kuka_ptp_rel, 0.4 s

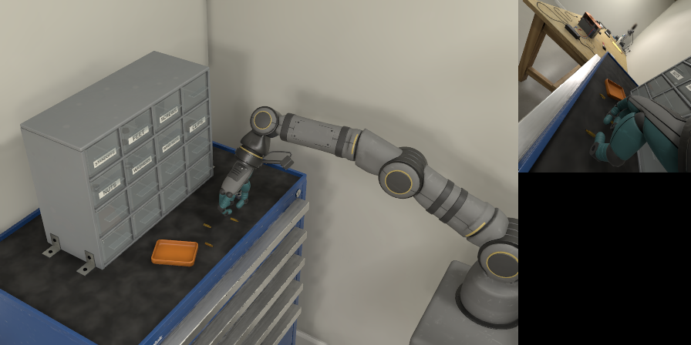R joints -4 56 5 33 32 77 -75, 621 169 26, 4 2 -100, 21 98 3, 9, tips 14 24 90, 15 54 91, 5 36 62. Torso joints 493. Camera 0 1092 922, 42 -70 -58, -85 -52 1

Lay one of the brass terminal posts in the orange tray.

PTP_REL {A1 0.59, A2 -0.75, A3 0.50, A4 5.55, A5 0.58, A6 -4.02, A7 -1.89}
GRIP(8.9)
